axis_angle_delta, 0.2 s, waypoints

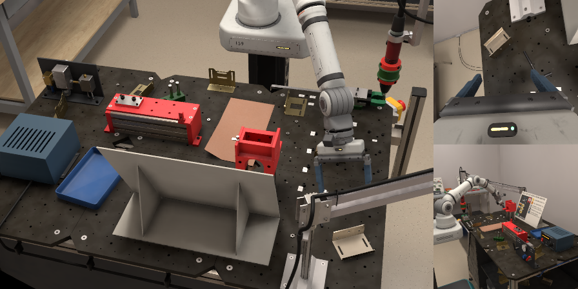R 773 386 85, 49 23 -84, -2 -96 -27, 110. Camera 1741 379 1125, -69 -24 -68, -27 96 -6

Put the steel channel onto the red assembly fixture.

position: 2.8 0.8 -1.1; rotation: -0.32 -0.57 0.76 17.8
